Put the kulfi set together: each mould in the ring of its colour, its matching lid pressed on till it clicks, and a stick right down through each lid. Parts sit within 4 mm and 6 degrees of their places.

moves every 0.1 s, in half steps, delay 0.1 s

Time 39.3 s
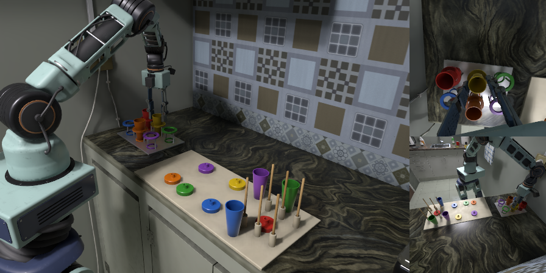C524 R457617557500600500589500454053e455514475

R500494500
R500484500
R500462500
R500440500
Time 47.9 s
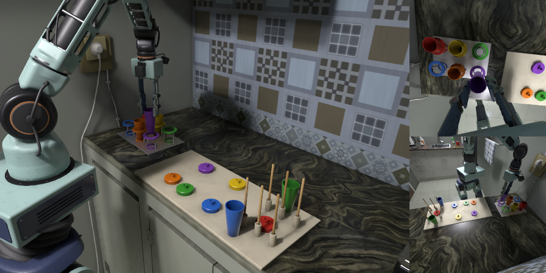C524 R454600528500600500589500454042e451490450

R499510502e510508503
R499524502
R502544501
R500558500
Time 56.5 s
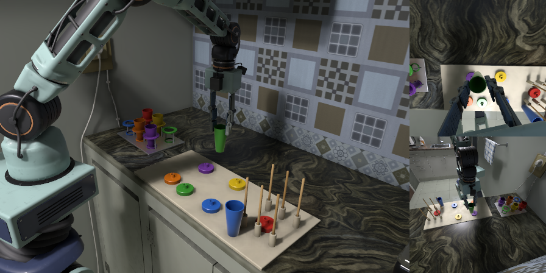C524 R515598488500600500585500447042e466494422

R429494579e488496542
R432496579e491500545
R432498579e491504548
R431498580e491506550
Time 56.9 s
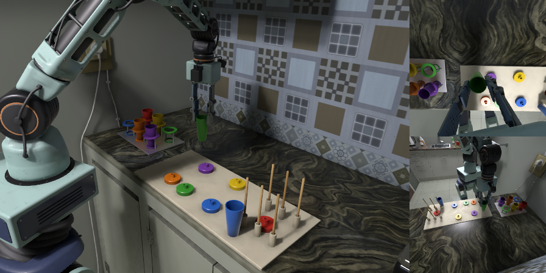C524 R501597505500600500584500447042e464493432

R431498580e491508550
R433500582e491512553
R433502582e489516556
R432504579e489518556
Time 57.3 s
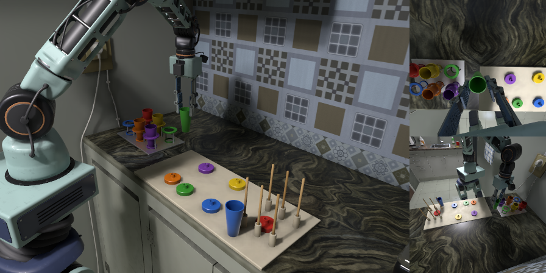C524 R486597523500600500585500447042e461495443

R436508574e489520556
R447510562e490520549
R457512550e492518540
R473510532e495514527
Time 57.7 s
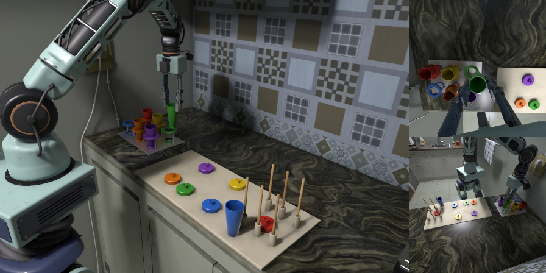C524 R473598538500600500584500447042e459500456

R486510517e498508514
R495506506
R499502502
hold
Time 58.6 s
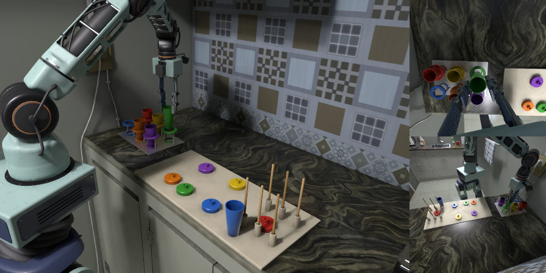C524 R470603542500600500585500447042e459502460

R500556500
R498548499
R501532498
R500520500
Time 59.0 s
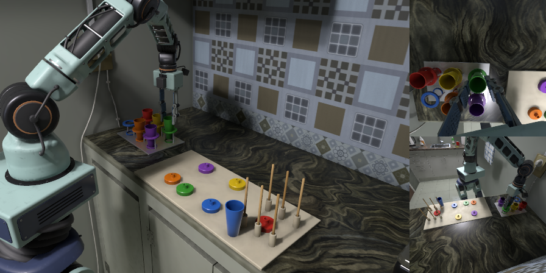C524 R470614542500600500585500447042e461506463

R500508500
hold
hold
R500500500
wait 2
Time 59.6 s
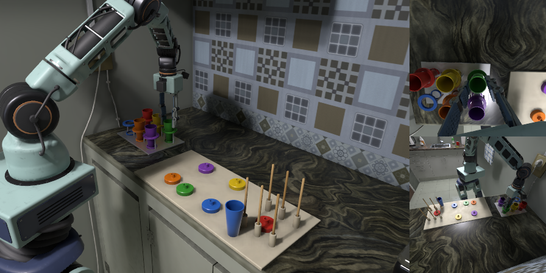C524 R470617542500600500585500447042e461507464

hold
R500500500500500500514
hold
hold
hold
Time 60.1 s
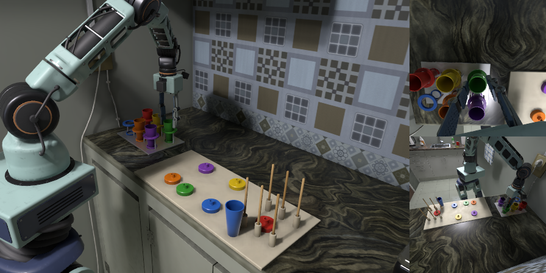C524 R470617542500600500585500447054e461507464

hold
hold
R500496500
R500488500
R500470500
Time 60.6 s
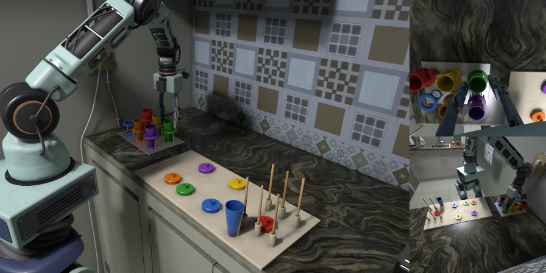C524 R470616542500600500585500447056e461507464

R501446498
R505430488
R517428462
R528438434500502500500
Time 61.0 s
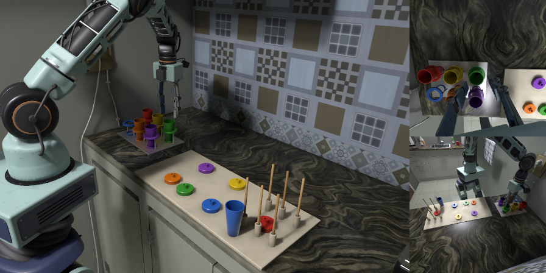C524 R471604540500600501585500447056e459502460

R533454415501504498500
R536470409501504498500e488454421
R537478408503504497500e484458420
R539482405504504498500
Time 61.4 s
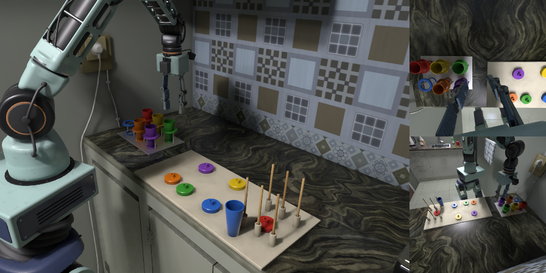C524 R478594521501600502583500444056e455491444

R537484405505506497500
R538486403504508495504
R537490405504508495500
R539492405507508495500
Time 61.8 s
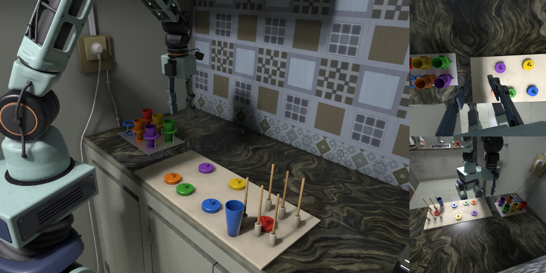C524 R486591500505600507580500441060e447482428

R540492405508508494500
R538494403508510494500
R538496403505510494500
R541496403505510494500
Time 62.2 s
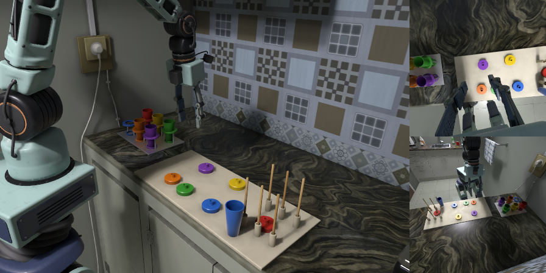C524 R494590479510599513576501435060e435476418

R540498405507510492500
R538500403507510492500
R538500403507508492500e476496482
R538500403507508492500
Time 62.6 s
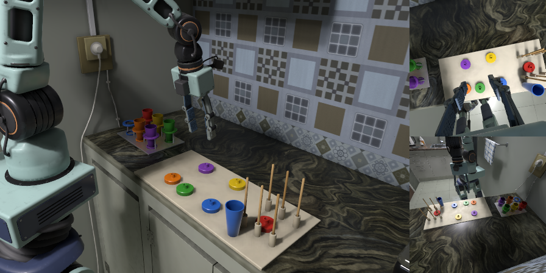C524 R503589457517597517571500430060e425473414

R539502402505508494500
R540504405505508494500
R539508405504506495500
R538510403502506494500
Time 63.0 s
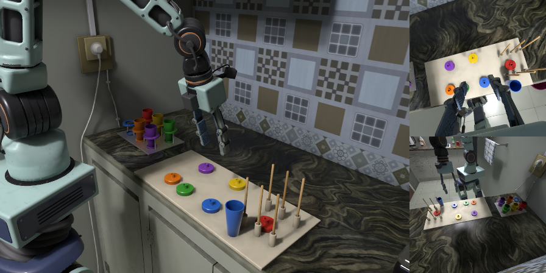C524 R511590436522595521567501426060e424474409

R539512402502506494500
R537516408
R536524412501502498500
R528536427
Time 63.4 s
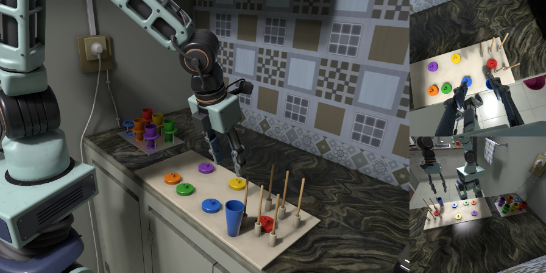C524 R519593415525594522565501424060e429476400

R517550459498502499500
R506550490
R499536502
R497520500
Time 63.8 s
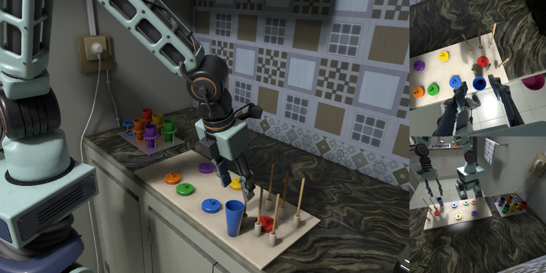C524 R522603407526594522565500424060e436481390

R499508502
hold
hold
R500500500
R500504500
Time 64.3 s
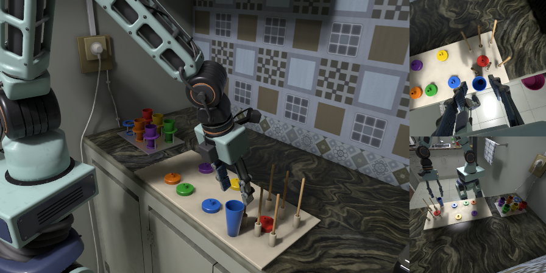C524 R522605407526594522564500424060e438481390

R500510500
R500518500
R500530497
R500538497
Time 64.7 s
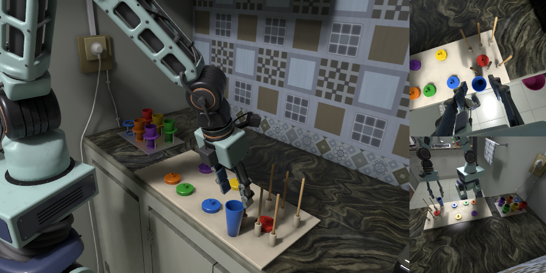C524 R522608407526594522564500424060e439482389

R500538500
R502530501
R500518500
R500510500
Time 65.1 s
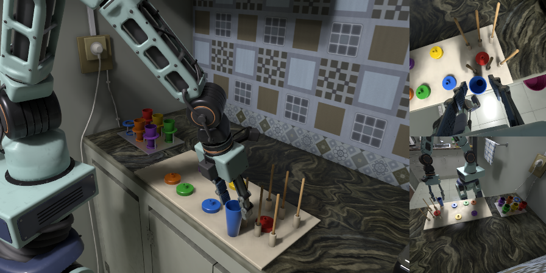C524 R522615407526594522564500424060e444485386

hold
hold
R500500500500500500480
hold
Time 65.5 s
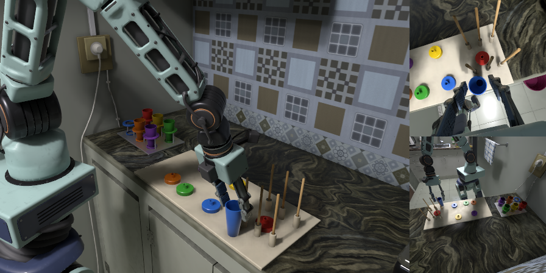C524 R522616407526594522564500424060e445486386

hold
hold
hold
hold
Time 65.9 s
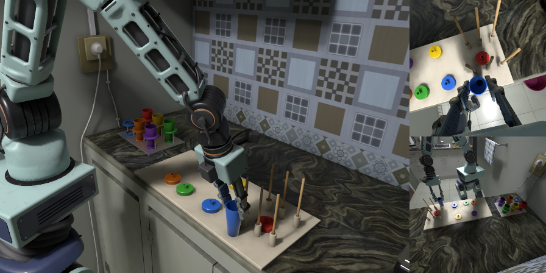C524 R522616407526594522565500424043e445486386

R500500500500500500496
hold
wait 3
R496488505
R492476512
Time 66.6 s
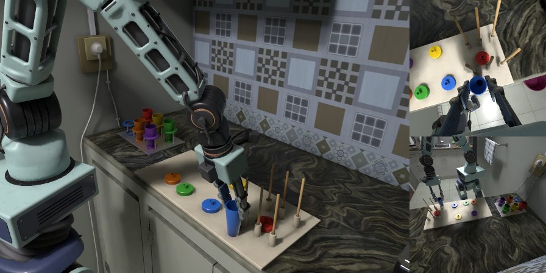C524 R522616407526594522564500424042e445486386

R478466531e469478521
R466460552500498500500
R454460572500494500500
R447464584502490501500
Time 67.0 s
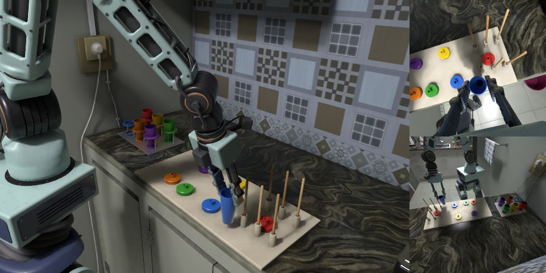C524 R518609414526594522565500424042e438481391

R443472588502488501500
R442476590502486501500
R442478592502482501500
R443480591502480501500
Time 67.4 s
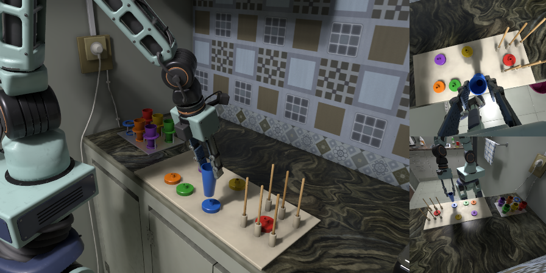C524 R506602433524594524571499429042e428475403

R443482591502478501500
R443484591502476501500
R442484592502474501500
R442486592503472500500
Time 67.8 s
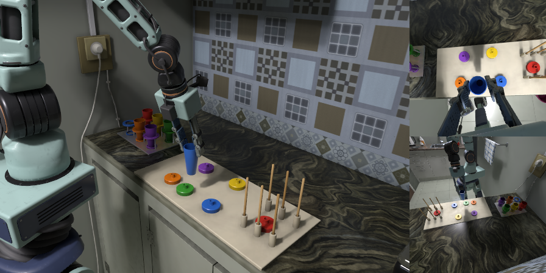C524 R493598453520594527581500442042e418472415

R443486591503470500500
R443486591502470501500
R442488592502470501500
R442490592502470501500
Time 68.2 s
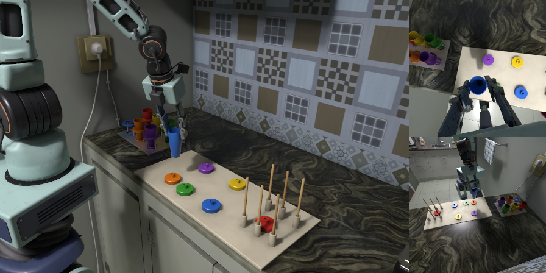C524 R481595473514594531592500460042e411472423

R443490591502470501500e539500476
R443490594502470501500e567504465
R446490591503472500500e576510476
R443492591503472500500
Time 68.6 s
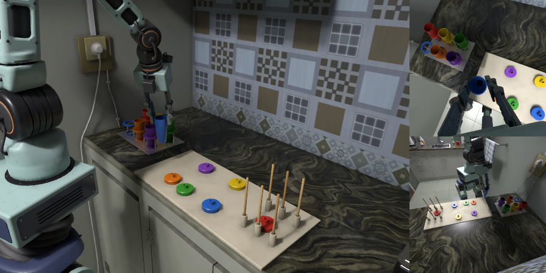C524 R468593494506594533598500482042e418472419

R442494592502472501500
R441494594502472501500
R441494594502474501500
R439494593500478500500
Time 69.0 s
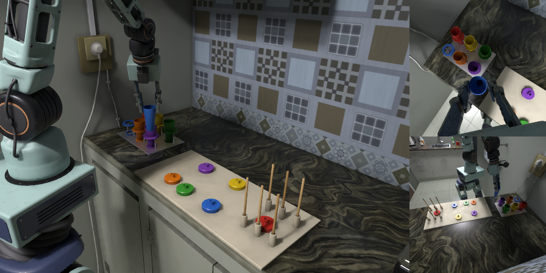C524 R456591514499594534600500503042e432475422

R441496594501480498500
R441498594503482500500
R439498593503484500500
R439500593502488501500
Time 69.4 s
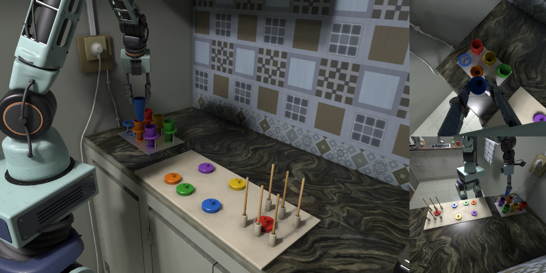C524 R443591535494594533598500519042e441481436

R440504591502492501500
R447512584503494500500
R464528554e506530555
R484542525
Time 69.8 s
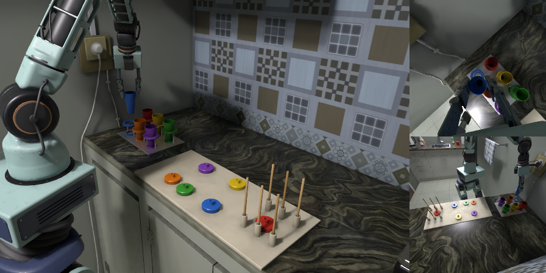C524 R430592554491594532597501526042e443488453

R496538507
R499528502
R500512500500500500500
hold
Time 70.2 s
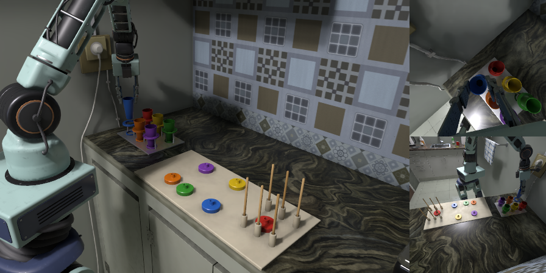C524 R428600558491594533597500526042e445492458

hold
R500512500
R500526500
R500544500
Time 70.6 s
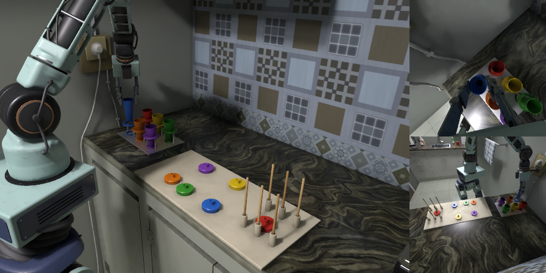C524 R428601558491594533597500526042e445492459

R499554502
R500554500
R498546499
R501530498
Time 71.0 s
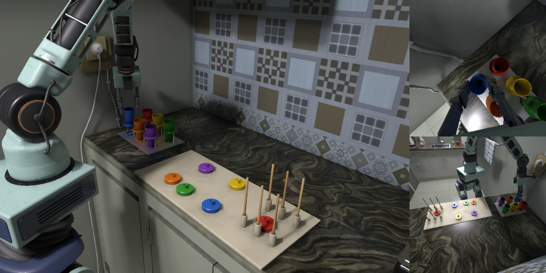C524 R428612558491594533597500526042e446496464

R500518500
hold
hold
hold
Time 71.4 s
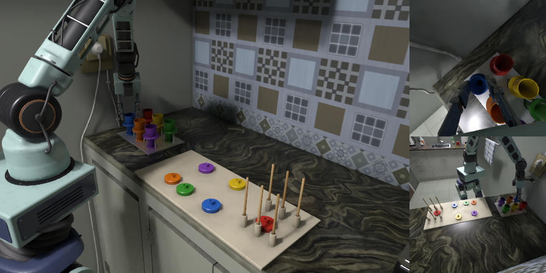C524 R428617558491594533597500526043e446497466

R500500500500500500513
hold
hold
hold
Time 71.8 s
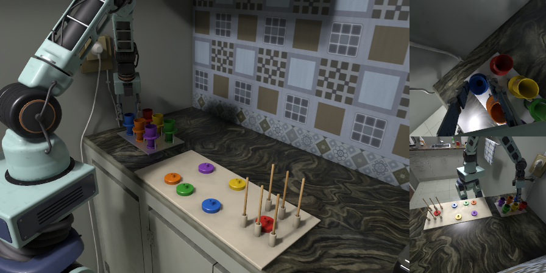C524 R428617558491594533597500526055e446497466

R500494500
R500484500
R500462500
R500438500
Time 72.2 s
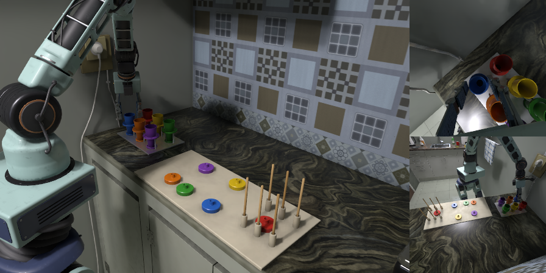C524 R428615558491594533597500526056e446497465

R516428487
R540434466497502500500
R561454444496506499500
R573478433496512499500
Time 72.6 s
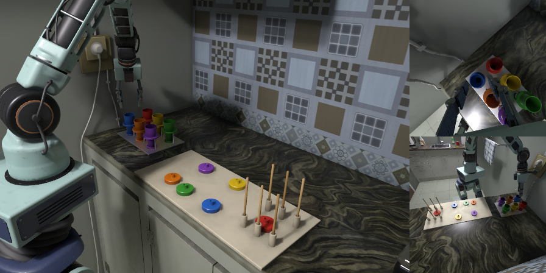C524 R432601554492594533597500525056e445491456

R575496430493516499474e511482447
R580504429490520499500
R580510429487524500500
R577512429486526498500
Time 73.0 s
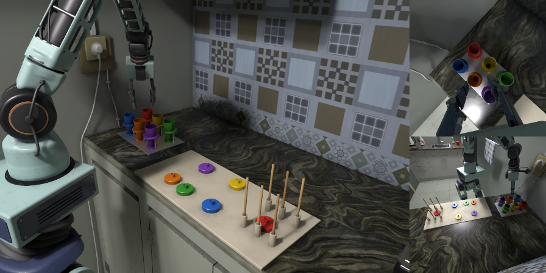C524 R448599539496596529599500514049e447486444

R575514430486528498500
R580518429484532500500
R578520430483532501500
R577520432485530503500
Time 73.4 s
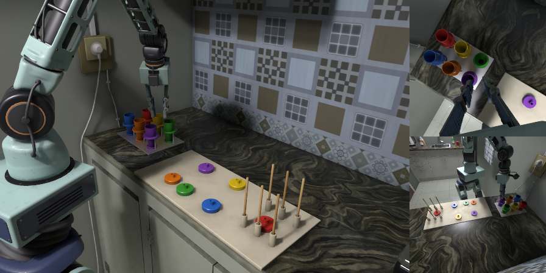C524 R465602523501598519600500492030e447484439

R576522430486528501500
R577524429486528501500e526512488
R576526430487526502500
R576528433489522504500
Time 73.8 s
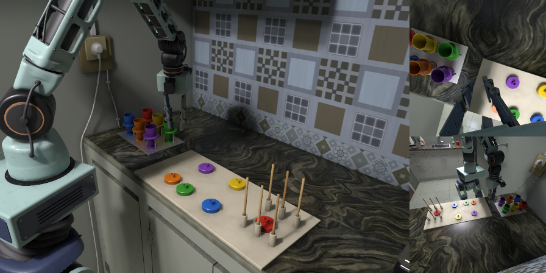C524 R482607507502600508595500470030e451486437

R573530433490518502500
R572532435493516502500
R562532443496510502500
R550530454497506500500
